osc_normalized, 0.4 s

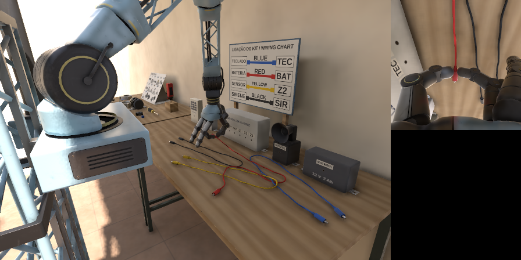R 597 327 47, 6 5 -100, -100 -1 -6, 6, tips 0 -17 158, 30 114 165, 0 13 160, -30 115 165. Camera 78 -540 451, 41 85 -34, 89 -45 -5

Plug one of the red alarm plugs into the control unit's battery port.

[0.030, 0.096, 0.139, 0.239, -0.199, -0.523, 1.00, 0.000, 0.000, 0.000, 0.000, 0.000, 0.000, 0.000, 0.000, 0.000, 0.000, 0.005, -0.006]
